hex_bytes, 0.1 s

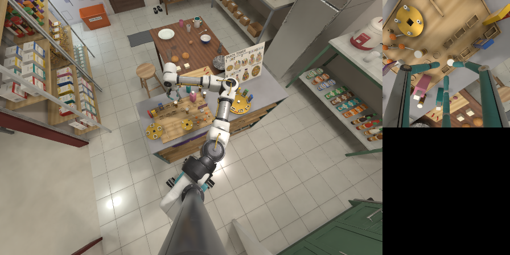R -127 890 613, 2 100 0, -66 1 75, 40, tips 0 -26 199, 23 13 199, -22 13 199. Base. Head -50 68. Camera 1042, 0 93 37, 100 0 0

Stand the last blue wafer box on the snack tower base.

8F789F8048028098A2C60800800800800800800800800800800800800800800
